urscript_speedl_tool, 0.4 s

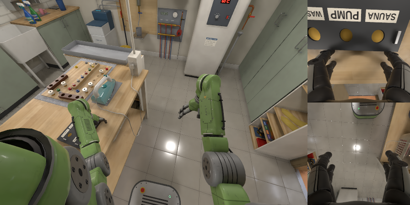R 225 595 368, 0 100 0, -98 0 19, 126, tips 18 -74 147, 18 74 147, -18 74 147, -18 -74 147. L -375 742 356, 1 100 0, 33 0 94, 120, tips 18 70 146, 18 -67 147, -18 -68 147, -18 68 146. Base. Head 11 52. Camera 753, 0 78 62, 100 0 0

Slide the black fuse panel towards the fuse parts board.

speedl(in_tool([0.000, 0.001, 0.000, 0.00, 0.00, 0.00]), a=5) # right
rq_move(0) # right
set_thumb([0.000, 0.000, 0.000]) # right
set_index([0.000, 0.000, 0.000]) # right
set_middle([0.000, 0.000, 0.000]) # right
set_ring([0.000, 0.000, 0.000]) # right
speedl(in_tool([0.040, -0.005, 0.000, 0.01, 0.00, -0.04]), a=5) # left
rq_move(12) # left
set_thumb([0.003, -0.004, 0.001]) # left
set_index([0.000, -0.002, -0.001]) # left
set_middle([0.000, 0.000, 0.000]) # left
set_ring([0.000, 0.000, 0.000]) # left
set_base([0.000, 0.000, 0.000])
set_head([0.00, 0.00])
